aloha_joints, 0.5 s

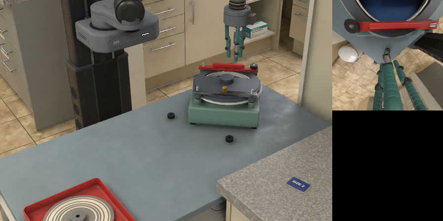R joints -4 -62 40 93 -15 56 53, 386 379 134, 0 -1 -100, -4 -100 1, 37. Torso joints 805. Base. Camera 1741 -799 993, -72 45 -53, 55 84 -3
[-0.069, -1.074, 0.694, 1.619, -0.265, 0.973, 0.926, 0.29, 0.805, 0.000, 0.000, 0.000]

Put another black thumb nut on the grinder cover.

[-0.047, -1.128, 0.882, 1.648, -0.193, 0.721, 0.252, 0.29, 0.805, 0.000, 0.000, 0.000]
